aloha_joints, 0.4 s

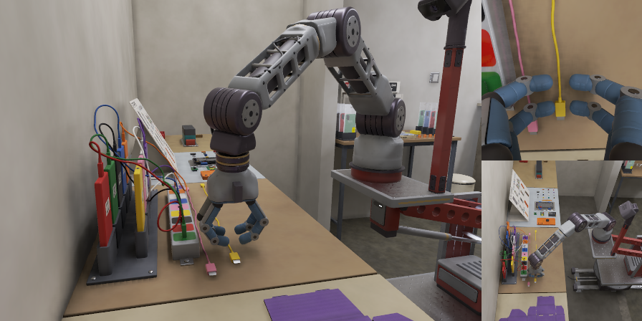R joints -35 54 67 -5 63 -142, 883 378 22, -1 -11 -99, -100 1 1, 18, tips 19 -17 131, 18 17 131, -18 17 131, -18 -17 130. Torso joints 336. Base. Camera 1008 977 310, -23 -95 -21, -97 23 0
[-0.611, 0.942, 1.176, -0.096, 1.099, -2.478, 0.14, 0.019, -0.017, 0.131, 0.018, 0.017, 0.131, -0.018, 0.017, 0.131, -0.018, -0.017, 0.130, 0.336, 0.000, 0.000, 0.000]

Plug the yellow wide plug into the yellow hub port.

[-0.613, 0.969, 1.176, -0.105, 1.068, -2.469, 0.14, 0.019, -0.017, 0.131, 0.018, 0.017, 0.131, -0.018, 0.018, 0.131, -0.018, -0.017, 0.131, 0.336, 0.000, 0.000, 0.000]
